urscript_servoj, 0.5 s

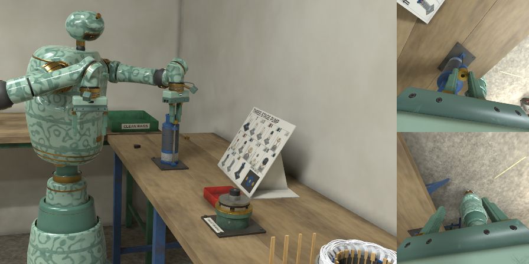R joints 138 101 -114 131 146 -137 144, 293 -431 1067, 0 -1 -100, -86 -50 0, 86. L joints 92 2 -73 75 -147 131 170, 496 -29 1059, 1 0 -100, -54 -84 0, 24. Torso joints 340. Base. Camera 926 -1899 1412, -17 96 -20, 98 18 5
servoj([2.4065, 1.7592, -1.9953, 2.2879, 2.5560, -2.3830, 2.5083]) # right
rq_move(56) # right
servoj([1.6027, 0.0404, -1.2824, 1.3082, -2.5713, 2.2891, 2.9708]) # left
rq_move(200) # left
set_torso([0.340])
set_base([0.000, 0.000, 0.0000])

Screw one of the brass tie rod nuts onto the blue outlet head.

servoj([2.4068, 1.7583, -1.9964, 2.2865, 2.5550, -2.3820, 2.5069]) # right
servoj([1.5715, 0.0422, -1.2874, 1.3133, -2.5824, 2.2653, 2.9841]) # left
rq_move(255) # left
set_base([0.000, 0.000, 0.0001])
